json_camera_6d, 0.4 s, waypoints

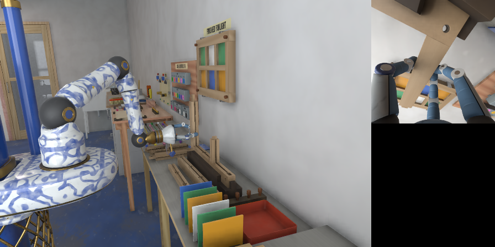R 32 39 1211, 96 -13 27, -29 -27 92, 21, tips 0 -42 146, 4 4 144, -6 5 146. Base. Camera 1263, -4 -97 -22
{"arm": {"position": [0.032, 0.039, 1.211], "rotation": [0.048, 0.953, 0.298, -0.293, -0.272, 0.917], "gripper": 0.021, "thumb": [0.000, -0.042, 0.146], "index": [0.004, 0.004, 0.144], "middle": [-0.006, 0.005, 0.146]}, "base": [0.000, 0.000, 0.000]}

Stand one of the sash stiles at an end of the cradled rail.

{"arm": {"position": [0.032, 0.042, 1.213], "rotation": [0.031, 0.952, 0.306, -0.293, -0.284, 0.913], "gripper": 0.017, "thumb": [0.000, -0.057, 0.146], "index": [0.015, 0.009, 0.146], "middle": [-0.014, 0.008, 0.146]}, "base": [0.000, 0.000, 0.000]}
